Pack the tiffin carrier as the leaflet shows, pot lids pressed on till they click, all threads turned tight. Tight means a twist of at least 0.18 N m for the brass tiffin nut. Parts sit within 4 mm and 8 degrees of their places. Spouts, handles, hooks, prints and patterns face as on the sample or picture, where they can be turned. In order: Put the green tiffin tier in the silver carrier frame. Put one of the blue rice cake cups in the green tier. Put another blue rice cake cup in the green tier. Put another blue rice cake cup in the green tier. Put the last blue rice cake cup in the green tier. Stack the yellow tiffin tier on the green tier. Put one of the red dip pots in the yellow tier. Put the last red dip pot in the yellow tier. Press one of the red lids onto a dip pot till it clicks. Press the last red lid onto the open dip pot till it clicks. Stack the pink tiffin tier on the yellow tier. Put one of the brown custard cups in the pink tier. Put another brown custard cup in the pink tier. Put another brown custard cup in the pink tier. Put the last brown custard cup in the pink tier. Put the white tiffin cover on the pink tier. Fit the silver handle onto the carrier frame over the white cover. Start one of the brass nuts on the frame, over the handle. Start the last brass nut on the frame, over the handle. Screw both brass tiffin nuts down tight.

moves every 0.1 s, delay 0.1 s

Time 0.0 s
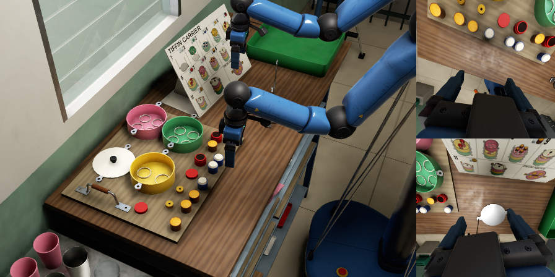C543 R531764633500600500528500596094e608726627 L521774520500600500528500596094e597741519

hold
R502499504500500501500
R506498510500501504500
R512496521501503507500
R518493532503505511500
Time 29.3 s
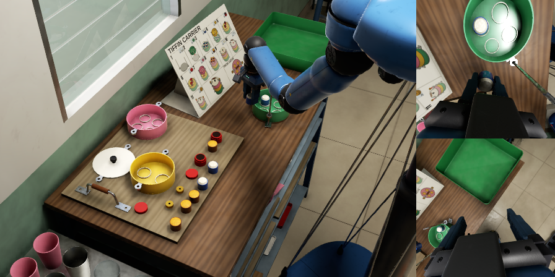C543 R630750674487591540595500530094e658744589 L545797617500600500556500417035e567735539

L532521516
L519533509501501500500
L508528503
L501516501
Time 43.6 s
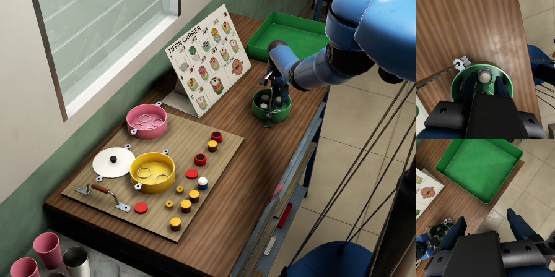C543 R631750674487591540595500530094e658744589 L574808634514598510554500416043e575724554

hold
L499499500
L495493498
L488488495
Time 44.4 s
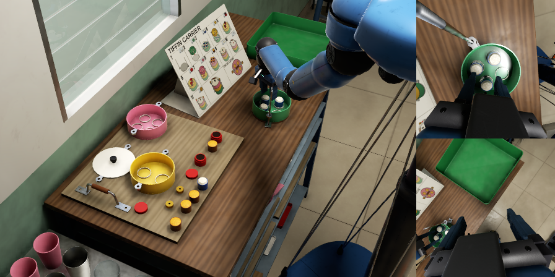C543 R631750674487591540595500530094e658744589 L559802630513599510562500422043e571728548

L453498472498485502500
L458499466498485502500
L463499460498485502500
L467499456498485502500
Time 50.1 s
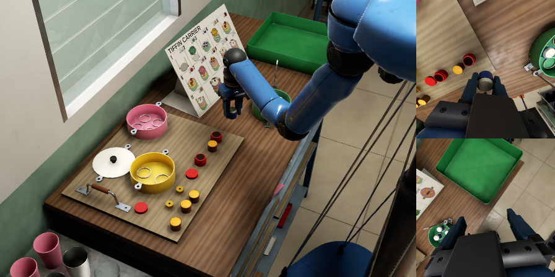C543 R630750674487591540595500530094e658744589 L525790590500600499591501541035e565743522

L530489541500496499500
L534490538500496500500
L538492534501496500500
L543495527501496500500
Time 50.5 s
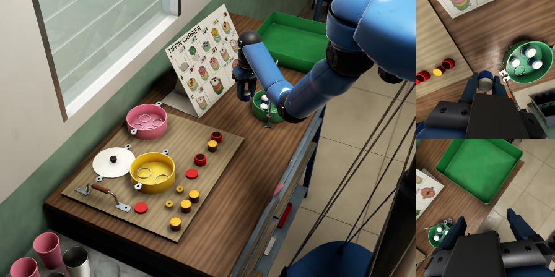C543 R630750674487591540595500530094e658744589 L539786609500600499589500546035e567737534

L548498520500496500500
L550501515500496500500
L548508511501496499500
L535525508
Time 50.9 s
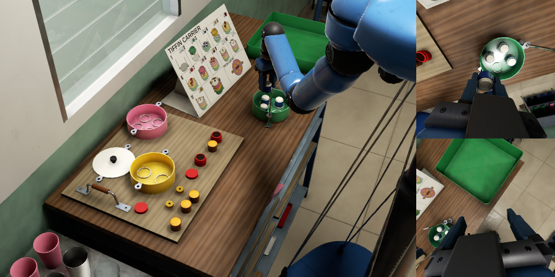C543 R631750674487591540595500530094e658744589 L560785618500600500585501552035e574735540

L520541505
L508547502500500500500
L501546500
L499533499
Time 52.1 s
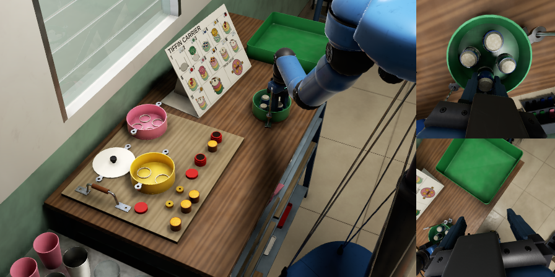C543 R631750674487591540595500530094e658744589 L571812620500600500584500554035e578733543

hold
L500502499
L500505499
L499507500
L499507500
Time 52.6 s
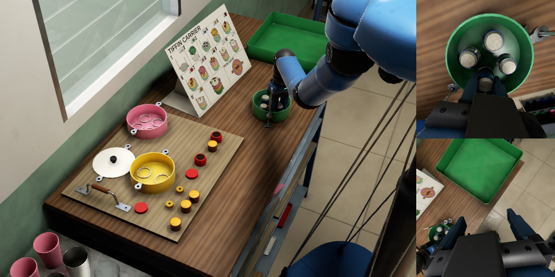C543 R631750674487591540595500530094e658744589 L571813620500600500584500554035e578733543

L500506500
L501505500500500500510
L500503501500500500508
L500501500
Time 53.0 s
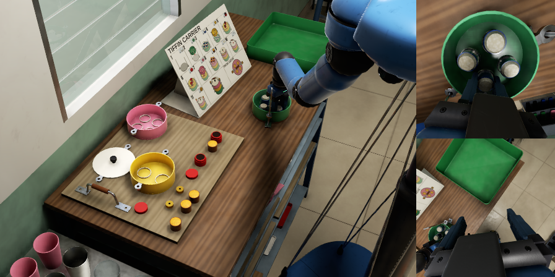C543 R631750674487591540595500530094e658744589 L571816620500600500584500554035e578732545

hold
hold
hold
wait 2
L500492500
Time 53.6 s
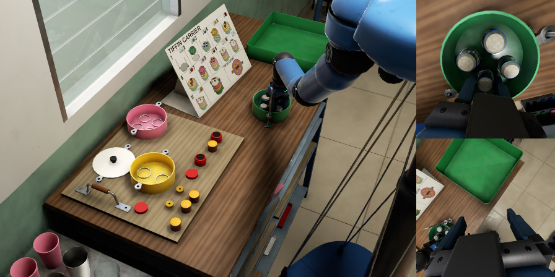C543 R631750674487591540595500530094e658744589 L571816620500600500584500554043e578732545

L500483500
L500469500
L499457500
L494453498
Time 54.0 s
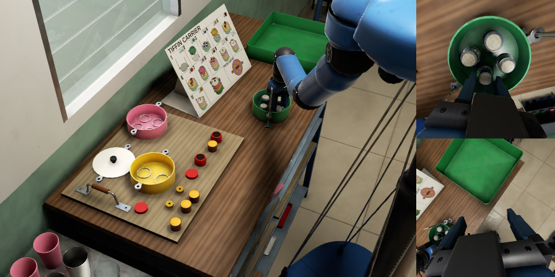C543 R631750674487591540595500530094e658744589 L571808621500600500584500554043e578734542

L486455498500501500500
L471469496500504500500
L456484494499508500479
L449495492499510500500
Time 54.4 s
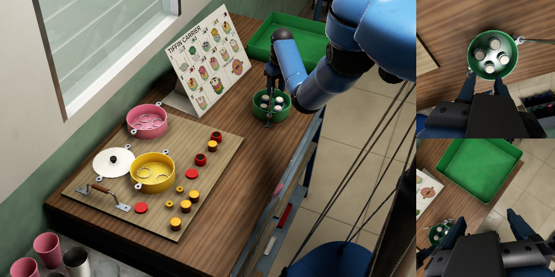C543 R631750674487591540595500530094e658744589 L564790620500600501586500551043e576735540

L448499491500511500500
L450501484500512500500
L454501478500512500500
L458502471500511501500
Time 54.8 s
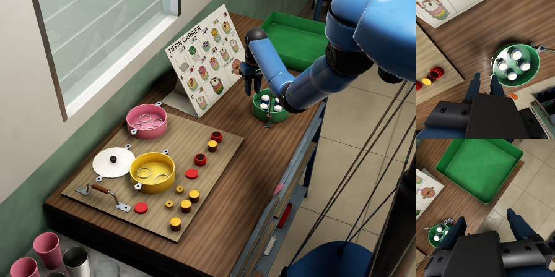C543 R630750674487591540595500530094e658744589 L541789615501600500593499536022e566734539

L460502467500511501500
L463503464500511500500
L465504462500511500500
L466504460499512501500
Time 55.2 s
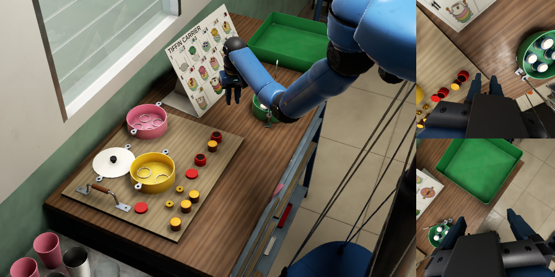C543 R631750674487591540595500530094e658744589 L523790601501600501598499519022e561738531

L468504459499512501500
L470504459500511500500
L471504458500511500500
L471504457500512501500
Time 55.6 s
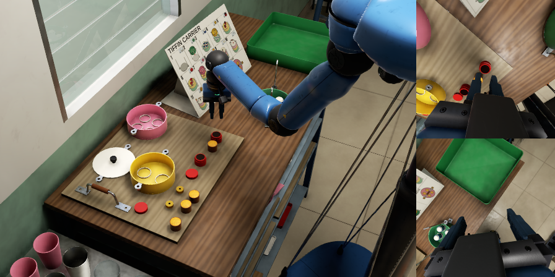C543 R630750674487591540595500530094e658744589 L508792584501600500600499502022e557742521

L472504456499512501500
L472504456499511500500
L472503456500511500500
L472504456500511500500
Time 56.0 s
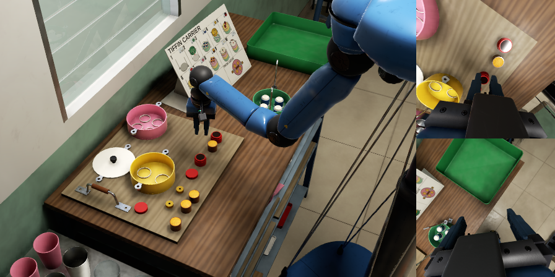C543 R631750674487591540595500530094e658744589 L495794564500600500599500484022e555744513

L473504457499512500500
L472504457499512501500
L472504457500511501500
L474507458500509500500
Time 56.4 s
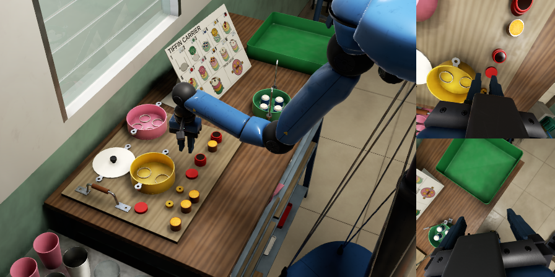C543 R631750674487591540595500530094e658744589 L482795545500600500594500466022e552744506

L477510463500508500500
L485512476
L493512489
L497507496499500501500
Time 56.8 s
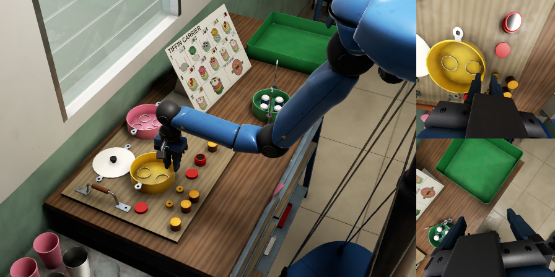C543 R630750674487591540595500530094e658744589 L472800529501600501590500456022e547743502

L499503499
hold
hold
hold
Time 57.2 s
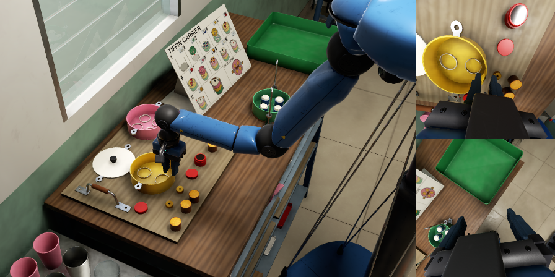C543 R631750674487591540595500530094e658744589 L471802528500600500590500456022e547743502

L501504500
L501510500500501500500
L501516501
L500519501
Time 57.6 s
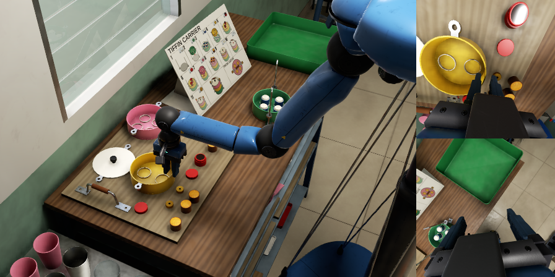C543 R630750674487591540595500530094e658744589 L472804528500600500589500455022e547743502

L500517500
L500512500500500500478
L500506500
L500502500
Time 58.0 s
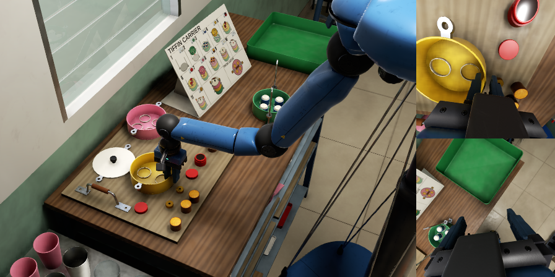C543 R631750674487591540595500530094e658744589 L472811529500600500589500455022e546743502

hold
hold
hold
hold
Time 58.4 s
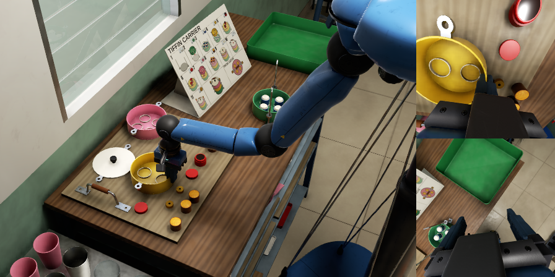C543 R631750674487591540595500530094e658744589 L472812529500600500589500455004e546743502

hold
L500491500
L503482503
L512477516
L524476529500499500500
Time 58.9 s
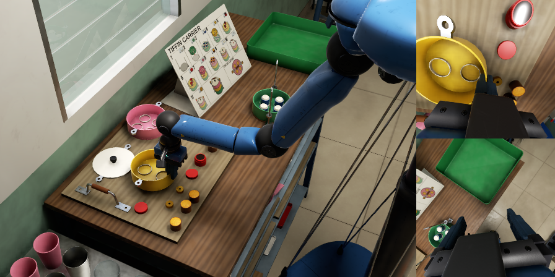C543 R630750674487591540595500530094e658744589 L472808529501600500589499455004e547743502

L531478537500498500500
L534482540501498500500
L534484541501497500500
L533485541501497500500
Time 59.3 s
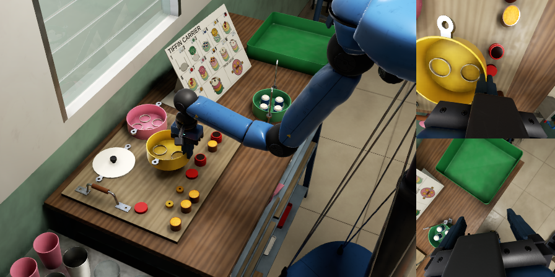C543 R631750674487591540595500530094e658744589 L487798546500600500590499457004e554745505

L533485541500497500500
L534486541500497500500
L534486541501498500500
L534485541501498500500
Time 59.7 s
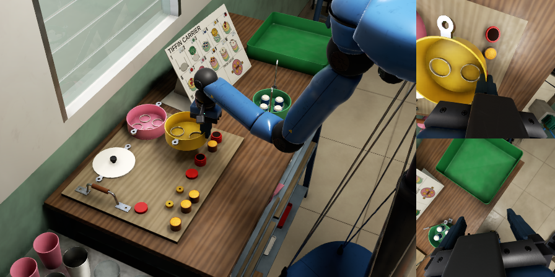C543 R630750674487591540595500530094e658744589 L502792564500600499592499462004e560746510

L533485541501497500500
L533485541501497500500
L534485542500498500500
L534485541500498500500
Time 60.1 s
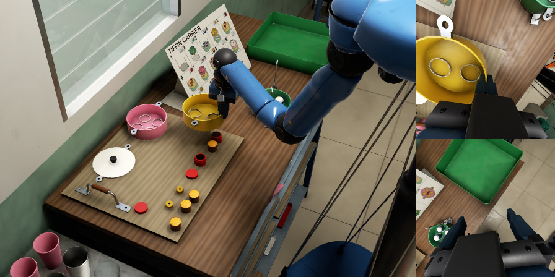C543 R631750674487591540595500530094e658744589 L518786582500600500594499465004e562744517

L534485541501497500500
L534485540501497500500
L534486539501498501500
L535486539501498501500
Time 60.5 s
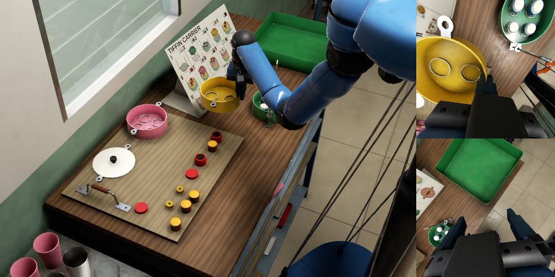C543 R630750674487591540595500530094e658744589 L532780598501600499595499469004e565740528

L536485539500497500500
L537485537500497500500
L539486535501498500500
L542487533501498500500
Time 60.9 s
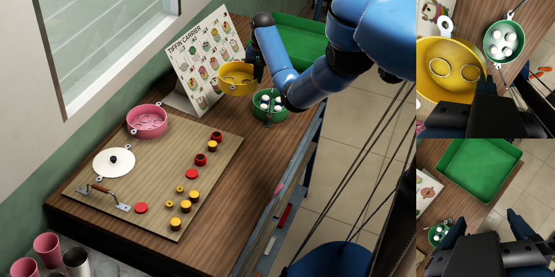C543 R630750674487591540595500530094e658744589 L550773617500600499596499473004e569734540

L545488527501497500500
L548491519
L549497507500498501500
L546503496500498501500
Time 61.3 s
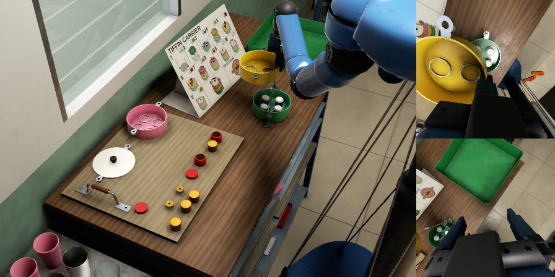C543 R630750674487591540595500530094e658744589 L568769627501600500597499476004e577728549

L531507493
L514508496
L504507498
L502505499
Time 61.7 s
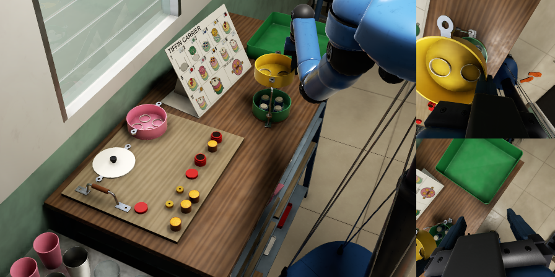C543 R631750674487591540595500530094e658744589 L583773625500600500598500478004e583730547

L501502500
L501501500
hold
L501499500
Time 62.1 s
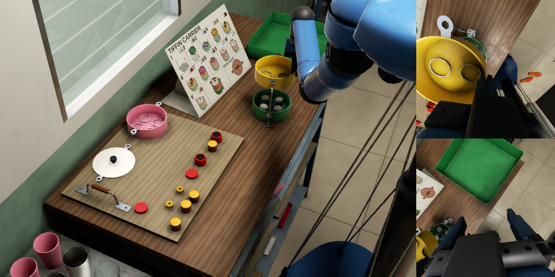C543 R630750674487591540595500530094e658744589 L583774625500600500598500478004e583731546

hold
hold
hold
L500500500
L500502500500499501500
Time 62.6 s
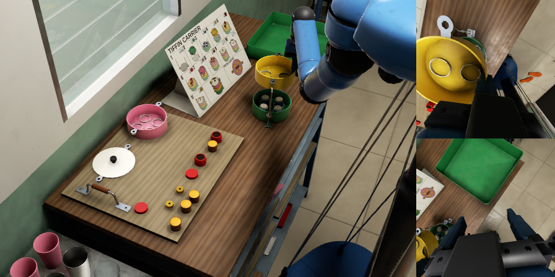C543 R631750674487591540595500530094e658744589 L583774625500600500598500478004e583731546

L500503500
L500503500
L500504500
L499504499500499500500
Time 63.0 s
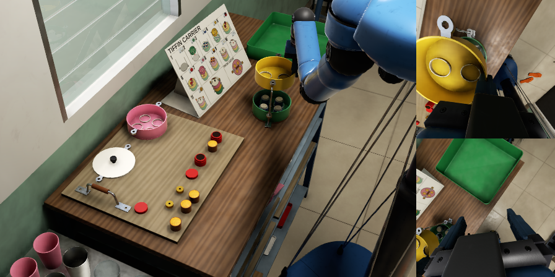C543 R631750674487591540595500530094e658744589 L584775625500600500598500479004e583731546

L499504500
L500504500
L501503500
L501503500
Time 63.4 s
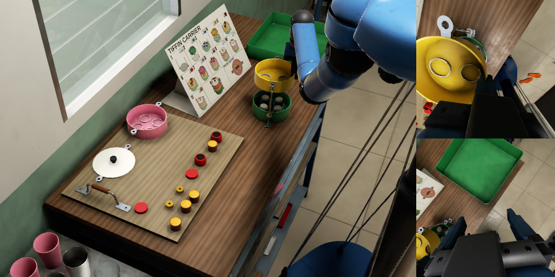C543 R630750674487591540595500530094e658744589 L583778625500600500598500480004e583731546

L500504500
L500504499
hold
L500500500
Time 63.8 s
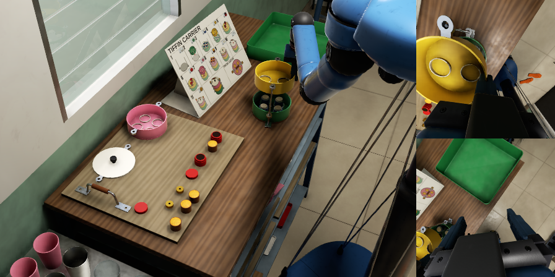C543 R631750674487591540595500530094e658744589 L583780625500600500598500480004e583731546

hold
hold
hold
L500505500
L500512500
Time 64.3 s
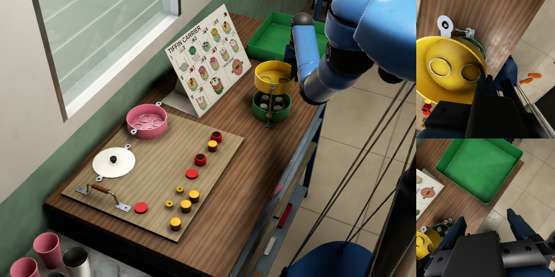C543 R631750674487591540595500530094e658744589 L583780625500600500598500480004e583731546

L500519499
L499524499
L499527500501500501500
L500527500
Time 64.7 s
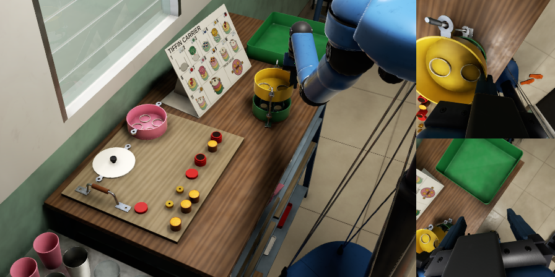C543 R631750674487591540595500530094e658744589 L583788625500600499598500480004e583732545

L501524499
L500519500
L500512500
L500506500500500500512
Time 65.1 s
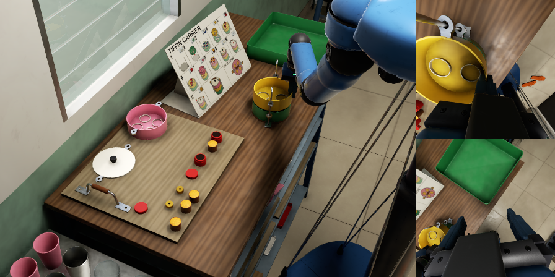C543 R631750674487591540595500530094e658744589 L583800625500600500598500480004e583732545

hold
hold
hold
hold
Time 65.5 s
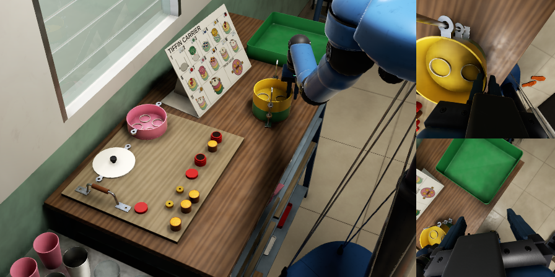C543 R631750674487591540595500530094e658744589 L583801625500600500598500480016e583731546

hold
L500493500
L500486500
L497483500
L494484500
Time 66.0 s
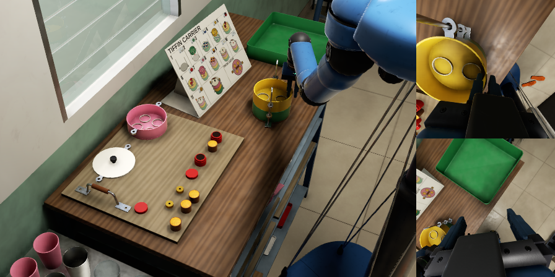C543 R631750674487591540595500530094e658744589 L583798625500600500598500480016e583732545

L489486502500501500500
L484487504500502500500
L478489504500504500500
L473490505500506500540
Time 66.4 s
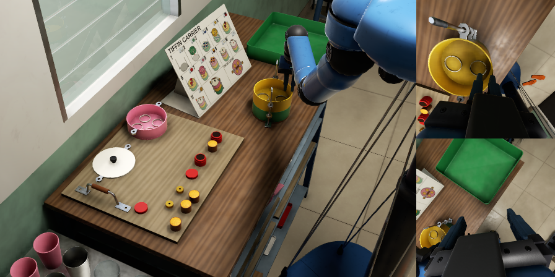C543 R631750674487591540595500530094e658744589 L580792626500600500598500478016e581731546

L472492504500506500500
L473494500500505500500
L473497495500505500500
L473498492500506500500
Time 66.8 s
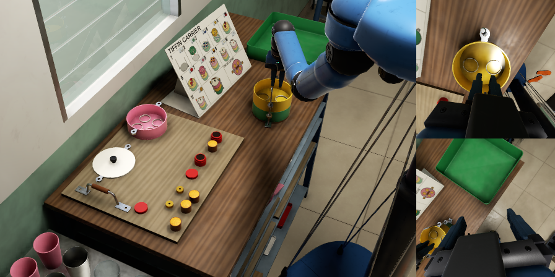C543 R631750674487591540595500530094e658744589 L567788627500600500595500470026e576729548

L470502486500507500500
L466505480500508500500
L462507473500510501500
L460509469500511501500
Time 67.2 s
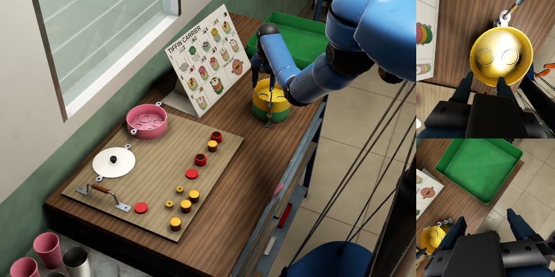C543 R631750674487591540595500530094e658744589 L555788623501600500592500461056e571732544

L461511466500511500500
L462512464499510500500
L462513463499510500500
L463513463500511500500
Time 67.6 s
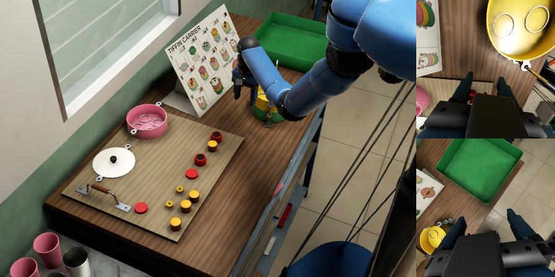C543 R630750674487591540595500530094e658744589 L535793607501600500583500445056e565738533

L464513464500511501500
L465513466500510501500
L472512472500508500500
L479511478500506500500
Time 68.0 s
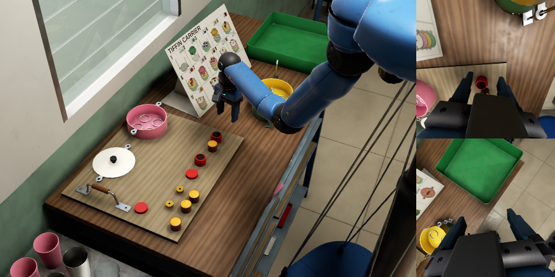C543 R631750674487591540595500530094e658744589 L520798593500600500575500433056e561741524

L485511485
L490511490499501501500
L495511494
L498509497500500500500
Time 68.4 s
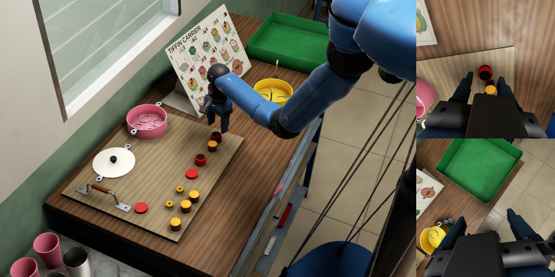C543 R630750674487591540595500530094e658744589 L511804584500600500569500428056e559742520

L499505499
L499502500
hold
hold
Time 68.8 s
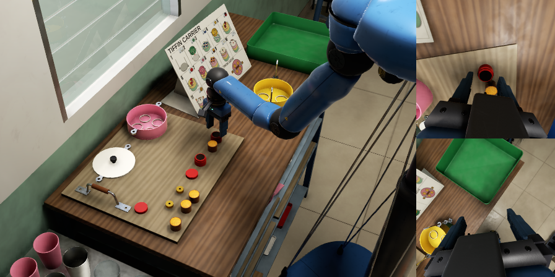C543 R631750674487591540595500530094e658744589 L510807583500600500569500428056e559742520

hold
L500504500
L500509499
L500515499
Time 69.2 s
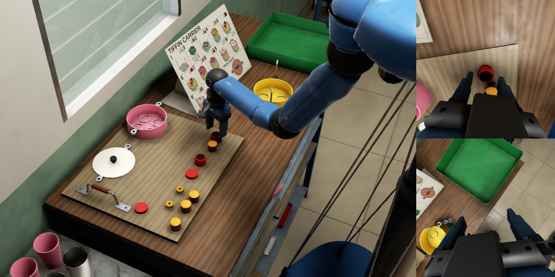C543 R631750674487591540595500530094e658744589 L510808583500600500569500428056e559742520

L500518500
L499515500
L499510500
L500505500
